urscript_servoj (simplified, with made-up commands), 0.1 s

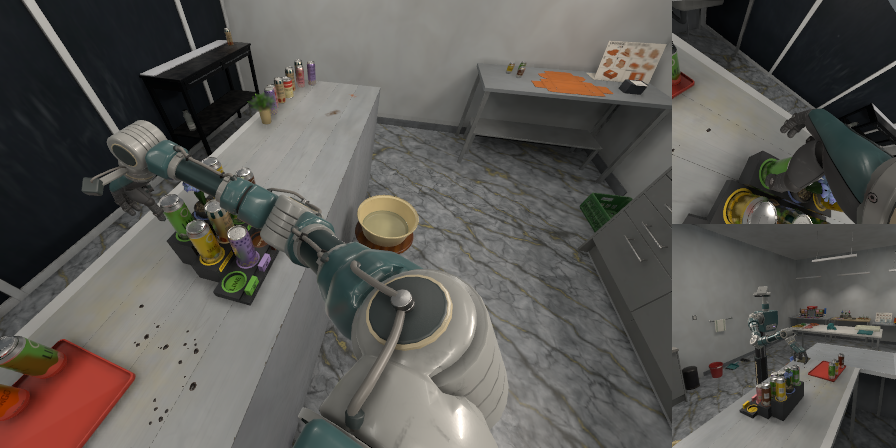R joints 58 28 -29 67 42 -76 1, 726 -231 262, -1 0 -100, 98 20 -1, 69, tips 15 5 124, 23 89 126, 6 89 125, -10 40 66, -22 39 59. Torso joints 893. Base. Head -60 47. Camera 95 -72 713, 34 -59 -74, -87 -50 0
servoj([1.0203, 0.4912, -0.5074, 1.1624, 0.7341, -1.3344, 0.0248])
rq_move(71)
set_thumb([0.015, 0.005, 0.124])
set_index([0.023, 0.089, 0.126])
set_middle([0.006, 0.089, 0.125])
set_ring([-0.010, 0.040, 0.066])
set_little([-0.022, 0.039, 0.059])
set_torso([0.893])
set_base([0.000, 0.000, 0.0000])
set_head([-1.0477, 0.8235])

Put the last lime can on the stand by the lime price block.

servoj([0.9972, 0.4613, -0.5196, 1.1131, 0.6985, -1.2641, 0.0345])
rq_move(70)
set_little([-0.021, 0.040, 0.059])
set_base([0.000, 0.000, -0.0001])
